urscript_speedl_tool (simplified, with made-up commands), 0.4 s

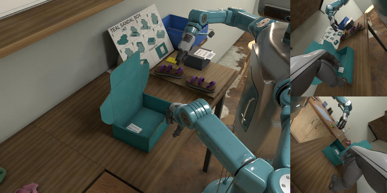R 161 681 1095, -21 98 -5, -46 -14 -87, 32, tips 16 14 108, 16 79 109, 6 43 74. L 94 681 680, -19 98 11, 17 15 -97, 40, tips 15 -19 125, 21 -74 126, 4 -74 125. Base. Camera 853, 0 62 78, 100 1 0

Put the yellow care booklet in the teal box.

right: speedl(in_tool([-0.031, -0.054, 0.005, 0.03, 0.03, 0.00]), a=5)
right: rq_move(162)
right: set_thumb([-0.002, -0.005, 0.007])
right: set_index([-0.003, 0.003, 0.010])
right: set_middle([0.000, 0.000, 0.000])
left: speedl(in_tool([0.000, 0.000, 0.000, 0.00, 0.00, 0.00]), a=5)
left: rq_move(149)
left: set_thumb([0.000, 0.000, 0.000])
left: set_index([0.000, 0.000, 0.000])
left: set_middle([0.000, 0.000, 0.000])
set_base([0.000, -0.001, 0.000])
